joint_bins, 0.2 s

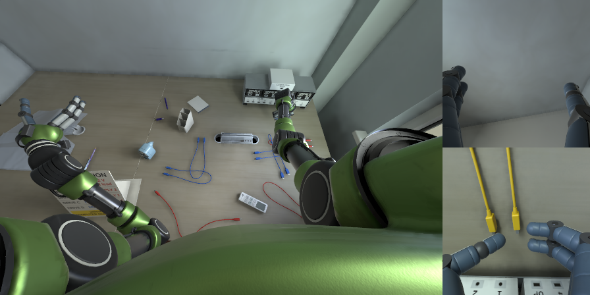R joints 25 39 46 -38 -69 -95, 651 -547 794, 14 -1 -99, 14 99 0, 25, tips 0 -22 129, 12 21 131, -12 21 131. L joints 35 0 141 1 -40 -91, 541 432 1253, 99 -10 13, 9 99 11, 126, tips 0 75 146, 12 -74 147, -12 -74 147. Torso joints 609. Base. Head -12 62. Camera 97 -14 1596, 46 -10 -88, -21 -98 0

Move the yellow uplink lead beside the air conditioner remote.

128 132 109 124 139 138 51 128 128 128 128 128 128 128 128 128 128 128 128 128 128 128 255 128 128 128 128 128 128 128 128 128 128 128 128 128 128 128
